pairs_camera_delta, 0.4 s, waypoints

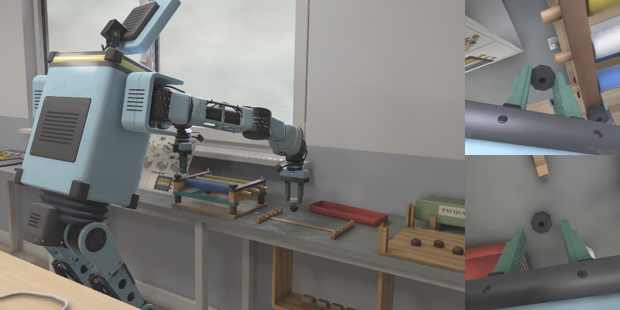R 243 175 1850, -1 99 15, -75 -11 66, 46. L -212 63 2013, -2 99 16, 35 15 -92, 29. Base. Camera 1274, 1 -99 -16

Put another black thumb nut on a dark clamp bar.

R: position x=+0 y=+0 z=+0 rotation rx=+0.2 ry=+0.1 rz=+0.0 | L: position x=+83 y=-30 z=+25 rotation rx=+0.8 ry=-23.2 rz=-3.5 grip=-29 | base forward=+0 left=+0 turn_left=+0.0
